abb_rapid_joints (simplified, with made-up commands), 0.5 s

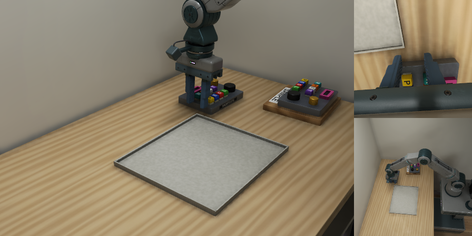R joints 6 48 1 83 -1 49 -91, 653 -49 857, 0 0 -100, 100 -5 0, 34. Torso joints 501. Base. Camera 81 780 1318, 54 -71 -45, -79 -62 2
MoveAbsJ [5.7,47.5,1.3,83.2,-1.0,49.5,-91.2], v10, fine, tool0;
g_MoveTo 34.0;
Set_torso [500.9];
Set_base [0.0,0.0,0.0];

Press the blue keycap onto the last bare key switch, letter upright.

MoveAbsJ [6.6,49.2,1.5,83.2,-1.2,47.7,-92.0], v40, fine, tool0;
Set_base [0.0,0.1,0.0];
